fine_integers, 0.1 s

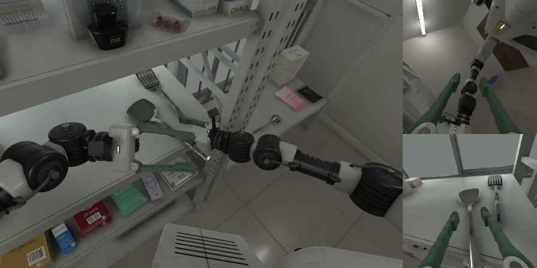R 617 381 55, 42 83 -36, 89 -45 0, 56. L 372 328 275, 7 -99 12, -69 -13 -71, 49. Camera 92 329 699, 62 -5 -78, 12 -98 15
61697,38110,5468,-18670,-11442,-12842,5551,37245,32786,27491,7299,-16433,19067,4913

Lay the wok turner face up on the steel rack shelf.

59982,34846,6698,-18571,-11620,-12990,5551,37238,32770,27496,7304,-16439,19064,4913
